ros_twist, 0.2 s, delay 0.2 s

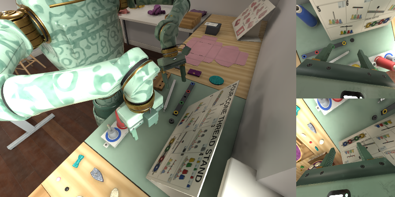R 530 -221 242, 0 1 -100, 26 97 1, 68. L 500 60 197, 39 -22 -89, -48 -88 1, 80. Base. Camera 668 -369 604, -41 52 -75, 83 56 -6

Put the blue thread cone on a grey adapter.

right_twist: {linear: {x: 0.000, y: 0.000, z: 0.000}, angular: {x: 0.00, y: 0.00, z: 0.00}}
right_gripper: {position: 0.068}
left_twist: {linear: {x: 0.183, y: 0.157, z: -0.028}, angular: {x: 0.01, y: -0.02, z: 0.23}}
left_gripper: {position: 0.080}
cmd_vel: {linear: {x: 0.000, y: 0.000}, angular: {z: 0.00}}
